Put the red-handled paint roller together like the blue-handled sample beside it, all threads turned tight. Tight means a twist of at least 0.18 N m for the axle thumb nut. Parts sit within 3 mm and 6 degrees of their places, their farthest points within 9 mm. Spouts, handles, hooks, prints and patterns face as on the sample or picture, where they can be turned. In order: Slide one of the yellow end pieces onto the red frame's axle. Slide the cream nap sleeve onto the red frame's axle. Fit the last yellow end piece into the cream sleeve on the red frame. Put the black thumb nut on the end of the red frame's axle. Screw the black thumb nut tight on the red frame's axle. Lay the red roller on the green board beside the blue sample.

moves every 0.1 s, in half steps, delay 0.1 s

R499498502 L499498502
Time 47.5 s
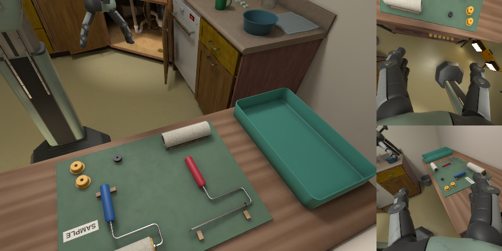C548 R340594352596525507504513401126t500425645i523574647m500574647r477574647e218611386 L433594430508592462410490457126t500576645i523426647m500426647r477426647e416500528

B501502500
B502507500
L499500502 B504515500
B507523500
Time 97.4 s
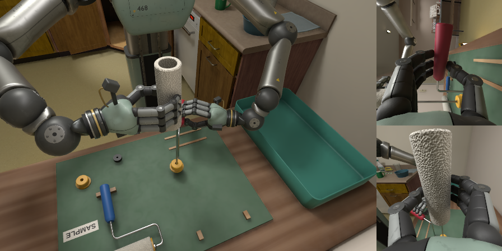C548 R490587350588501548548498412049t500462644i523528646m500528646r477528647e374581381 L497638389401505511505600499021t500522644i523483646m500483646r477483646e587596452

R511558509e516520498
R501568503e516518498
R500568500
R499570502
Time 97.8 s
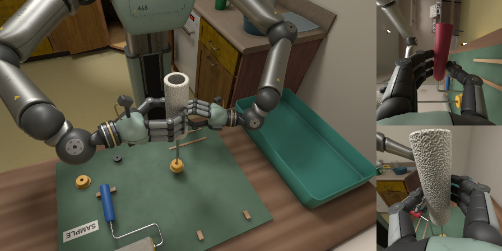C548 R491601351588501548548498412049t500462644i523528646m500528646r477528647e377585381 L497638388401505511505600499021t500522644i523483646m500483646r477483646e587596452

R501570503
R502568501497500501500
R502568501
R501564503
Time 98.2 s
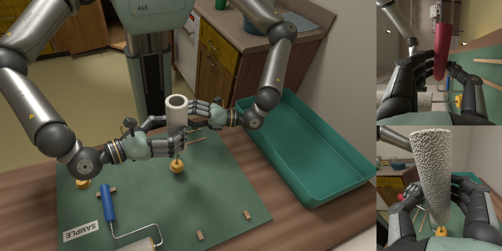C548 R491617350588501548548497412049t500462644i523528646m500528646r477528647e381589381 L497638389401505511505600499021t500522644i523483646m500483646r477483646e587596452

R499558502
R499546502
R501530503
R501514503
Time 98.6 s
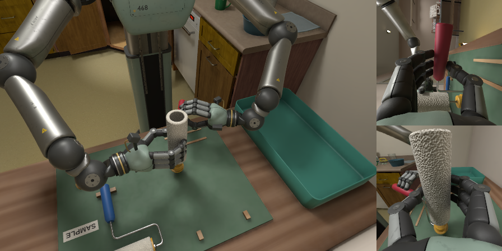C548 R491627350588501548548497412049t500462644i523528646m500528646r477528647e384592380 L497638389401505511505600499021t500522644i523483646m500483646r477483646e587596452

hold
hold
hold
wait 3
R497500501502500501500
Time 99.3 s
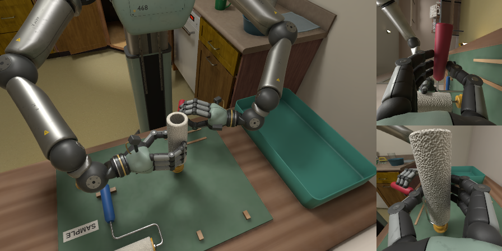C548 R492628350588502548548497412049t500462644i523528646m500528646r477528647e385592380 L497638389401505511505600499021t500522644i523483646m500483646r477483646e587596452

R497502501501500503500
R499506502501500503500
R499508502
R499508502
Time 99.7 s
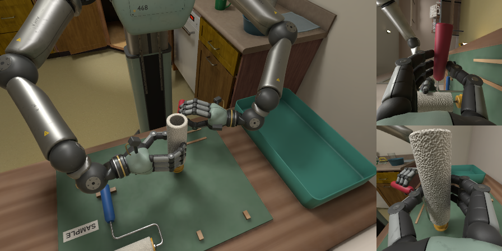C548 R491630350588502548548499412049t500462644i523528646m500528646r477528647e385592380 L497638389401505511505600499021t500522644i523483646m500483646r477483646e587596452

R499508502
R501510503
R501510503
R500508504
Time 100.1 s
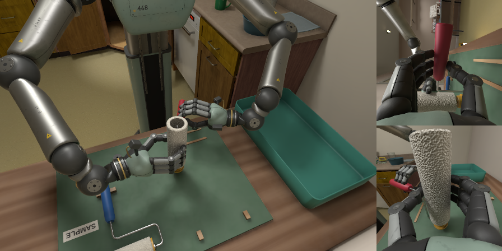C548 R491632349588502547547499412049t500462644i523528646m500528646r477528647e387592380 L497638389401505511505600499021t500522644i523483646m500483646r477483646e587596452

R498508504
R499510502
R499510502
R501508503
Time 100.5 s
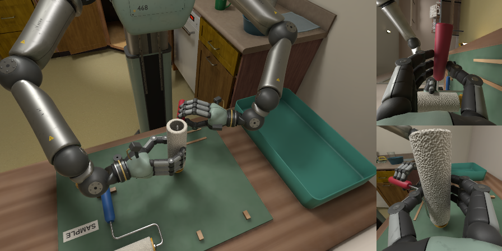C548 R491634349588502548548499412049t500462644i523528646m500528646r477528647e388593380 L497638389401505511505600499021t500522644i523483646m500483646r477483646e587596452

R500508504
R498512504
R499516502
R499518502
